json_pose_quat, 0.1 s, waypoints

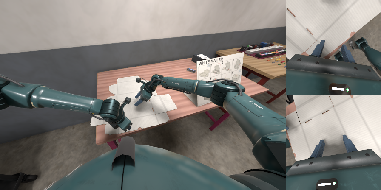R 544 -30 42, 5 61 -79, 99 -12 -3, 60. L 373 49 52, 22 -12 -97, -75 -65 -9, 55. Base. Head -8 45. Camera 110 -11 529, 70 -10 -71, -14 -99 0
{"right": {"position": [0.544, -0.030, 0.042], "rotation": [0.222, -0.710, -0.627, -0.231], "gripper": 0.060}, "left": {"position": [0.373, 0.049, 0.052], "rotation": [0.009, 0.900, -0.416, 0.129], "gripper": 0.055}, "base": [0.000, 0.000, 0.000], "head": [-0.140, 0.787]}

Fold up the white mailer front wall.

{"right": {"position": [0.556, -0.025, 0.036], "rotation": [0.238, -0.665, -0.669, -0.233]}, "left": {"position": [0.367, 0.045, 0.052], "rotation": [0.005, 0.882, -0.457, 0.114]}, "head": [-0.131, 0.782]}
